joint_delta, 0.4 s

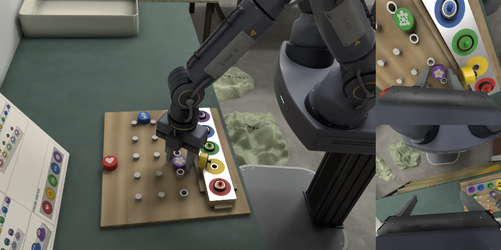R joints -14 6 28 107 -18 81 46, 312 -85 306, 0 0 -100, 0 100 0, 110. L joints -4 42 -25 98 -4 37 51, 474 305 28, 0 0 -100, -88 47 0, 44. Torso joints 527. Base. Camera 491 890 679, -4 -74 -67, -100 -2 7

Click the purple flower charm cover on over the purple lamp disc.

L502500500498500502499482 B500500500
